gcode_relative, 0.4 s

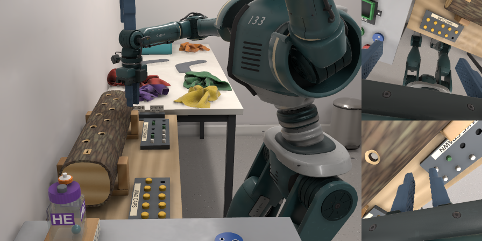R 381 -361 161, 1 0 -100, -65 -76 -1, 23. L 417 152 483, 0 0 -100, 0 -100 0, 110. Base. Camera 465 975 571, -17 -93 -34, -98 18 0

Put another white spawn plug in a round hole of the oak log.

T1 G91 G1 X-68.8 Y-40.5 Z-49.0 A-0.1 B-0.3 C-2.6 S22.6
